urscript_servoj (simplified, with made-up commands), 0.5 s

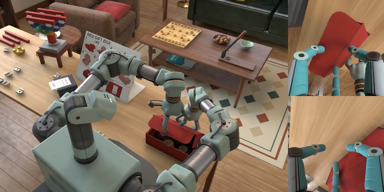R joints 92 11 -108 67 -103 70 27, 634 -9 795, 18 19 -96, -97 -14 -21, 60, tips 0 -38 139, 33 19 140, -33 19 140. L joints 102 12 -92 97 -116 108 115, 470 -7 927, 5 0 -100, 41 91 2, 71, tips 0 44 147, 37 -21 147, -38 -23 147. Torso joints 264. Base. Camera -229 -419 1806, 58 47 -67, 63 -78 0
right: servoj([1.6078, 0.1864, -1.8779, 1.1625, -1.8026, 1.2273, 0.4668])
right: rq_move(147)
right: set_thumb([0.000, -0.038, 0.139])
right: set_index([0.033, 0.019, 0.140])
right: set_middle([-0.033, 0.019, 0.140])
left: servoj([1.7790, 0.2165, -1.6033, 1.6923, -2.0251, 1.8900, 2.0118])
left: rq_move(127)
left: set_thumb([0.000, 0.044, 0.147])
left: set_index([0.037, -0.021, 0.147])
left: set_middle([-0.038, -0.023, 0.147])
set_torso([0.264])
set_base([0.000, 0.000, 0.0000])

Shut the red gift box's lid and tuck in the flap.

right: servoj([1.6113, 0.1939, -1.8794, 1.1902, -1.8107, 1.2247, 0.4902])
right: set_index([0.033, 0.020, 0.140])
left: servoj([1.7769, 0.2091, -1.6494, 1.8965, -2.2201, 1.8514, 2.2570])
left: rq_move(124)
left: set_index([0.039, -0.023, 0.147])
left: set_middle([-0.038, -0.022, 0.147])
set_base([0.000, 0.000, -0.0001])
